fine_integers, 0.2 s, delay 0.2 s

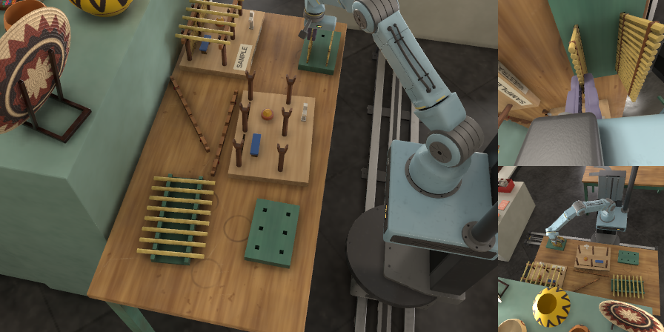R 491 -468 106, -1 0 -100, -100 4 1, 5. Base. Camera 459 825 1294, 10 -52 -85, -98 -19 0
49058,-46821,10640,21785,-22591,-76,495,0,0,0

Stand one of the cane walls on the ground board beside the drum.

49658,-45689,15156,21811,-22585,-51,0,1,8,-1
